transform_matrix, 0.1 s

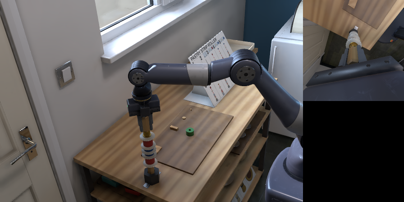R 584 280 268, 0 0 -100, -72 -70 0, 24. Base. Camera -26 1044 984, 51 -68 -53, -83 -55 -9
matrix: 0.698 -0.716 -0.001 0.584 -0.716 -0.698 0.002 0.280 -0.002 0.000 -1.000 0.268; gripper: 0.024
base: 0.000 0.000 0.000

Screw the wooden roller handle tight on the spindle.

matrix: 0.312 -0.950 0.004 0.582 -0.950 -0.312 -0.006 0.281 0.007 -0.002 -1.000 0.268; gripper: 0.000
